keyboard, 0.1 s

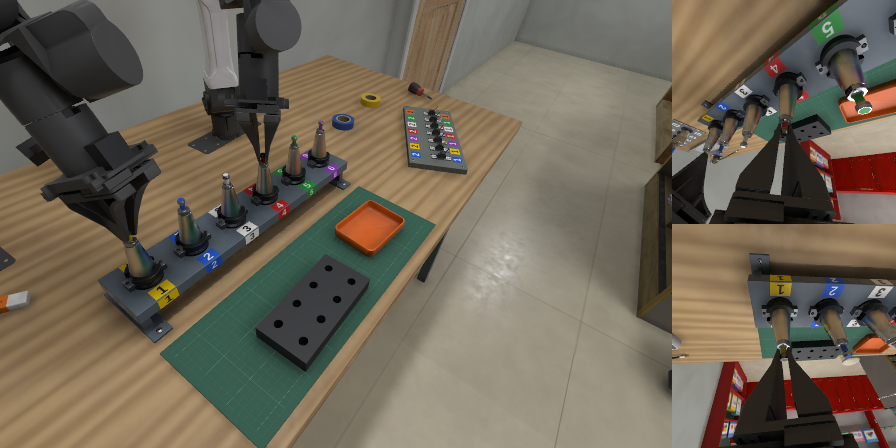R -235 329 310, 40 90 -15, 35 0 94, 9. L -93 329 504, 4 90 -43, 100 0 9, 9. Camera 472, 6 69 72, 100 -9 0

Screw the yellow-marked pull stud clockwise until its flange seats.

R> e12 x9 L> e12 x9
